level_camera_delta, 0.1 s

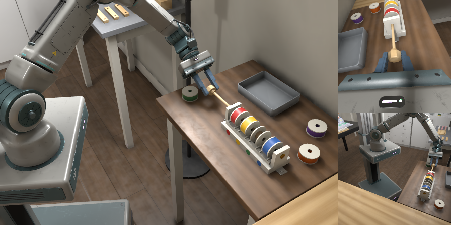R 104 753 912, 47 54 -70, -87 11 -49, 30. Camera 1591, -3 68 73, 100 4 0

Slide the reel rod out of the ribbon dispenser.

R495500508504500491490
